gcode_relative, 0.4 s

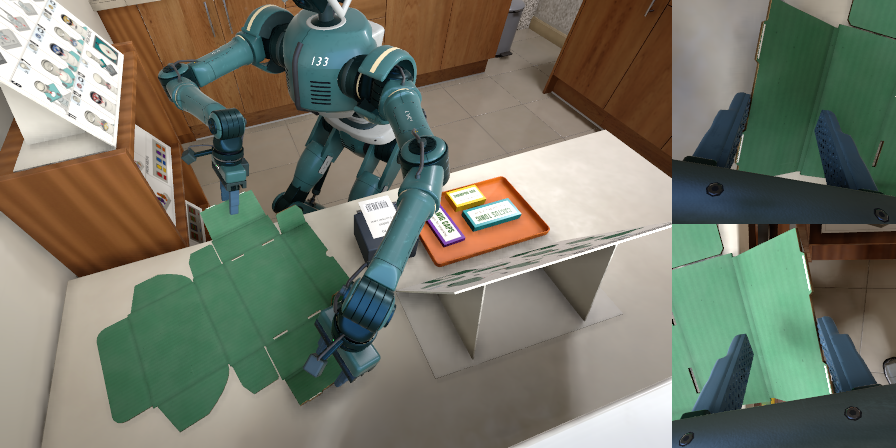R 474 61 60, 30 0 -96, -28 -96 -9, 52. L 597 521 58, 26 -16 -95, -26 -96 9, 52. Base. Camera 727 688 717, -44 -45 -78, -67 74 -4

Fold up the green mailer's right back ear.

T1 G91 G1 X10.7 Y41.9 Z24.9 A2.8 B-0.7 C0.2 S50.3
T2 G91 G1 X-11.7 Y-41.8 Z25.0 A-2.4 B0.9 C-0.1 S50.4
